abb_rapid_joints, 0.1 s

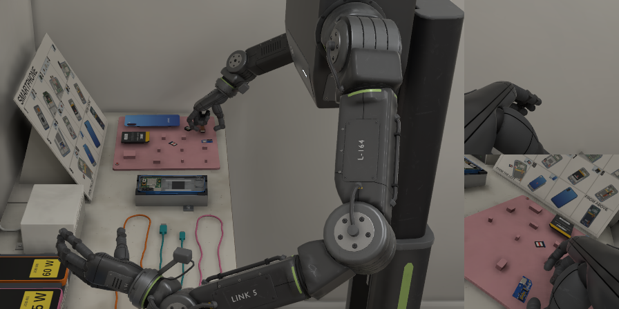R joints -43 41 25 79 106 -40 -58, 239 -512 29, 3 24 -97, 100 -1 3, 25, tips 13 14 91, 13 65 91, 5 36 62, -8 34 56, -18 33 51. L joints 6 49 -31 78 19 47 114, 510 270 249, 30 -94 17, -91 -34 -23, 81, tips 13 10 103, 18 -89 104, 3 -89 105, -11 -90 102, -24 -88 86. Torso joints 878. Base. Camera 450 1328 971, -13 -87 -48, -99 14 3
T_ROB_R: MoveAbsJ [-42.6,41.4,24.5,79.0,105.6,-39.6,-58.1], vmax, fine, tool0;
T_ROB_R: g_MoveTo 24.5;
T_ROB_R: Set_thumb [13.4,13.5,90.5];
T_ROB_R: Set_index [13.4,64.8,91.3];
T_ROB_R: Set_middle [5.1,36.5,62.1];
T_ROB_R: Set_ring [-8.4,33.7,55.9];
T_ROB_R: Set_little [-18.0,32.6,50.6];
T_ROB_L: MoveAbsJ [5.8,48.5,-31.1,78.2,19.0,46.9,114.2], vmax, fine, tool0;
T_ROB_L: g_MoveTo 80.6;
T_ROB_L: Set_thumb [12.6,10.3,103.3];
T_ROB_L: Set_index [17.8,-89.0,104.3];
T_ROB_L: Set_middle [3.3,-89.5,105.3];
T_ROB_L: Set_ring [-10.6,-90.1,102.1];
T_ROB_L: Set_little [-23.6,-87.9,85.7];
Set_torso [878.4];
Set_base [0.0,0.0,0.0];

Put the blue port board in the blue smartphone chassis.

T_ROB_R: MoveAbsJ [-41.3,40.2,22.5,78.6,104.2,-38.1,-58.3], vmax, fine, tool0;
T_ROB_R: g_MoveTo 24.3;
T_ROB_R: Set_thumb [13.4,13.7,90.4];
T_ROB_R: Set_index [13.4,65.0,91.3];
T_ROB_R: Set_middle [5.6,36.5,62.7];
T_ROB_R: Set_ring [-8.4,33.7,56.0];
T_ROB_R: Set_little [-17.8,32.6,50.7];
Set_base [-0.1,-0.1,0.0];
